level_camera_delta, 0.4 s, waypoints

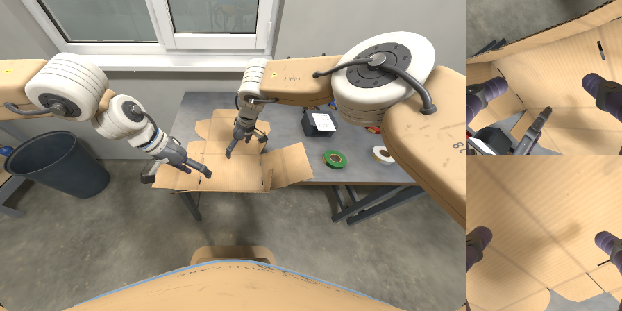R 21 464 397, -14 99 9, -67 -2 -74, 93, tips 0 -56 146, 0 54 146. L -105 397 242, 43 90 5, -83 38 42, 65, tips 0 42 142, 0 -40 143. Base. Head 0 52. Camera 535, 0 79 61, 100 0 0

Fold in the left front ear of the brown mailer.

R503558498503495498499t500501500i500500500 L461538434487476480501t500501501i500500499 B500500500 E500499
